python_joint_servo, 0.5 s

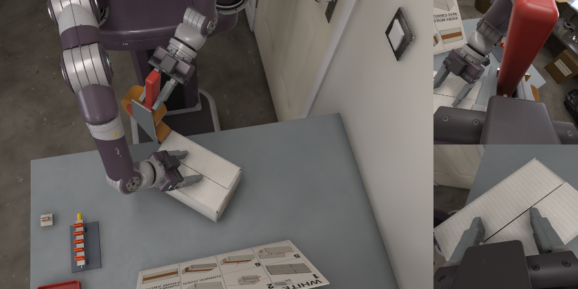R joints -7 67 10 77 -122 -59 30, 454 23 112, -27 70 -66, 94 35 0, 71. L joints -30 -9 49 130 -18 -54 14, 357 -46 320, 62 -64 -45, -65 -74 16, 26. Torso joints 801. Base. Camera 895 4 1205, -41 9 -91, 18 98 1
right.servo_j([-0.119, 1.169, 0.177, 1.346, -2.123, -1.032, 0.515])
right.gripper.move(0.071)
left.servo_j([-0.525, -0.162, 0.856, 2.275, -0.307, -0.942, 0.236])
left.gripper.move(0.026)
torso.move(0.801)
base.move(0.000, 0.000, 0.000)

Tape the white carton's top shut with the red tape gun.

right.servo_j([-0.123, 1.178, 0.179, 1.341, -2.125, -1.021, 0.519])
left.servo_j([-0.701, 0.077, 0.988, 2.033, -0.093, -1.067, 0.164])
left.gripper.move(0.000)
